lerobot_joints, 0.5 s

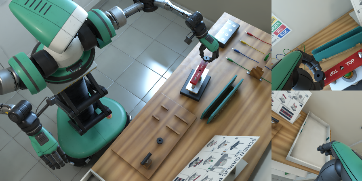R joints 8 116 29 115 104 -72 37, 457 -299 1168, 0 0 -100, 100 0 0, 96, tips 15 -12 123, 21 106 124, 4 106 125, -13 107 122, -28 104 102. L joints 72 91 -44 97 76 -75 27, 496 524 1062, 2 0 -100, -94 -35 -2, 21, tips 16 -27 124, 24 -64 125, 6 -62 125, -10 -43 56, -22 -42 51. Torso joints 222. Base. Camera 935 -289 2223, -39 32 -86, 65 76 -2
{"right_j1.pos": 8.3, "right_j2.pos": 115.8, "right_j3.pos": 28.9, "right_j4.pos": 114.7, "right_j5.pos": 104.4, "right_j6.pos": -71.8, "right_j7.pos": 36.6, "right_grip.pos": 100, "right_thumb_x.pos": 15.0, "right_thumb_y.pos": -12.0, "right_thumb_z.pos": 123.1, "right_index_x.pos": 21.1, "right_index_y.pos": 105.6, "right_index_z.pos": 124.2, "right_middle_x.pos": 4.0, "right_middle_y.pos": 106.3, "right_middle_z.pos": 125.3, "right_ring_x.pos": -12.5, "right_ring_y.pos": 106.7, "right_ring_z.pos": 121.6, "right_little_x.pos": -28.1, "right_little_y.pos": 104.4, "right_little_z.pos": 102.2, "left_j1.pos": 71.5, "left_j2.pos": 90.6, "left_j3.pos": -44.0, "left_j4.pos": 97.5, "left_j5.pos": 75.8, "left_j6.pos": -74.7, "left_j7.pos": 27.4, "left_grip.pos": 22, "left_thumb_x.pos": 15.6, "left_thumb_y.pos": -26.7, "left_thumb_z.pos": 124.4, "left_index_x.pos": 23.8, "left_index_y.pos": -63.9, "left_index_z.pos": 124.8, "left_middle_x.pos": 6.2, "left_middle_y.pos": -62.4, "left_middle_z.pos": 125.1, "left_ring_x.pos": -9.9, "left_ring_y.pos": -43.1, "left_ring_z.pos": 56.2, "left_little_x.pos": -21.8, "left_little_y.pos": -41.8, "left_little_z.pos": 51.1, "t1.pos": 222.0, "forward.pos": 0.0, "left.pos": 0.0, "turn_left.pos": 0.0}

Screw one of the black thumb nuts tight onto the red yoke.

{"right_j1.pos": 8.1, "right_j2.pos": 115.9, "right_j3.pos": 28.9, "right_j4.pos": 114.6, "right_j5.pos": 104.5, "right_j6.pos": -71.7, "right_j7.pos": 36.6, "right_grip.pos": 100, "right_thumb_x.pos": 14.9, "right_thumb_y.pos": -12.0, "right_thumb_z.pos": 123.1, "right_index_x.pos": 21.1, "right_index_y.pos": 105.6, "right_index_z.pos": 124.3, "right_middle_x.pos": 3.9, "right_middle_y.pos": 106.3, "right_middle_z.pos": 125.3, "right_ring_x.pos": -12.6, "right_ring_y.pos": 106.7, "right_ring_z.pos": 121.6, "right_little_x.pos": -28.2, "right_little_y.pos": 104.3, "right_little_z.pos": 102.2, "left_j1.pos": 71.3, "left_j2.pos": 90.5, "left_j3.pos": -44.2, "left_j4.pos": 97.4, "left_j5.pos": 75.6, "left_j6.pos": -74.3, "left_j7.pos": 27.4, "left_grip.pos": 7, "left_thumb_x.pos": 16.4, "left_thumb_y.pos": -39.8, "left_thumb_z.pos": 121.3, "left_index_x.pos": 22.9, "left_index_y.pos": -58.2, "left_index_z.pos": 123.2, "left_middle_x.pos": 5.6, "left_middle_y.pos": -56.2, "left_middle_z.pos": 123.3, "left_ring_x.pos": -10.0, "left_ring_y.pos": -43.3, "left_ring_z.pos": 56.1, "left_little_x.pos": -21.5, "left_little_y.pos": -41.8, "left_little_z.pos": 51.1, "t1.pos": 221.9, "forward.pos": 0.0, "left.pos": 0.1, "turn_left.pos": 0.0}
